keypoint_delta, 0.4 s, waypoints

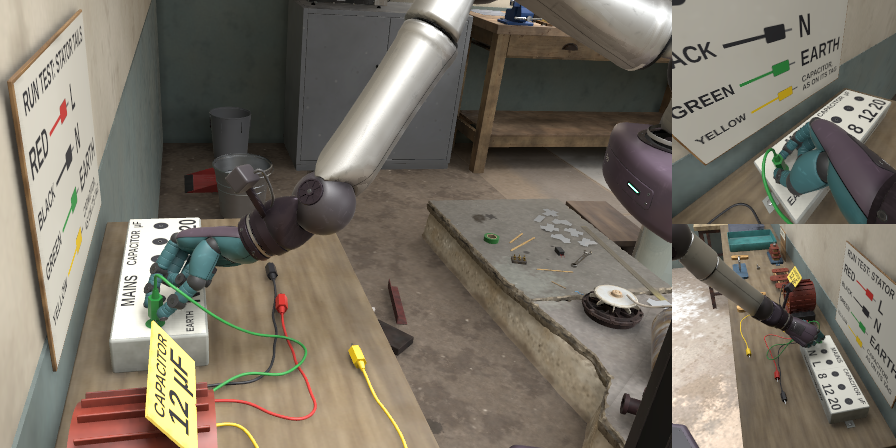R -184 432 636, -50 71 -50, -71 0 71, 4, tips 12 33 125, 16 60 125, 7 45 63, -10 43 56, -22 42 51. Camera 509, 3 44 90, 100 -7 0

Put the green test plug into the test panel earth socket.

R499509500497501504504501497t502513496i502489497m500499501r500500500l501500500
